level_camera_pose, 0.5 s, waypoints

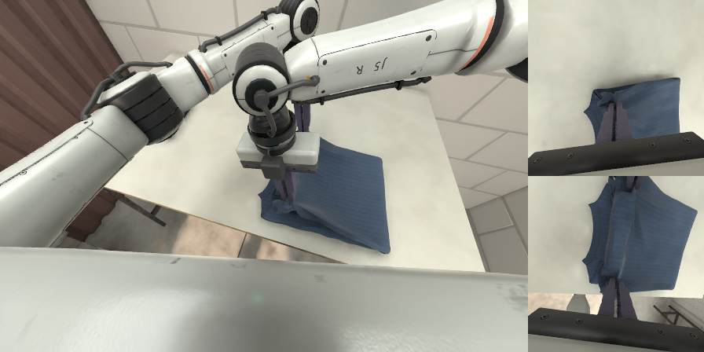R 56 363 183, 23 97 -7, 94 -24 -26, 6. L 116 365 384, 22 97 -8, 94 -24 -26, 4. Base. Head 3 57. Camera 467, 0 84 54, 100 0 0
R514591296523597493594476474006 L529591346522597492594476474004 B500500500 E500500

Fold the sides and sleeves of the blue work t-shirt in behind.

R508589297527596492592471475005 L527590347526596492593472474006 E501500
